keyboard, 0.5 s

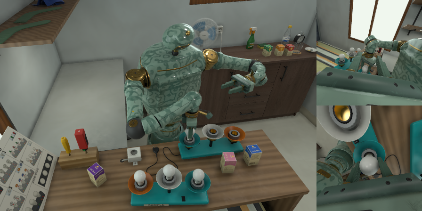R 139 795 799, 0 100 0, -8 0 -100, 48. L 317 583 876, -88 0 -47, -47 0 88, 42. Base. Camera 949, -2 61 79, 100 3 0

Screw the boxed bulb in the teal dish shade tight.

R> d2 w2 q58 z15
